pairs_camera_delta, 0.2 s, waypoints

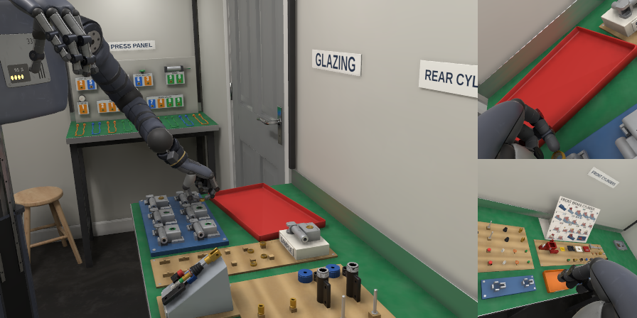R -278 -146 748, 3 96 27, 90 9 -43, 96, tips 15 -12 123, 21 106 124, 4 106 125, -13 107 122, -28 104 102. L -107 125 1411, 6 96 28, -96 13 -24, 5, tips 18 -32 107, 18 -59 109, 7 -44 66, -10 -42 59, -22 -41 53. Base. Camera 566, -3 -96 -27

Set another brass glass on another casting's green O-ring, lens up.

R: position x=+0 y=+1 z=+0 rotation rx=+0.0 ry=+0.0 rz=+0.0 | L: position x=-20 y=-12 z=+56 rotation rx=+0.2 ry=-0.1 rz=+0.0 grip=-3 thumb thumb_x=-1 thumb_y=-1 thumb_z=-1 index index_x=+1 index_y=+4 index_z=-2 middle middle_x=+0 middle_y=+0 middle_z=+2 ring ring_x=+0 ring_y=+0 ring_z=+1 little little_x=+1 little_y=+1 little_z=+1 | base forward=+0 left=+0 turn_left=+0.0
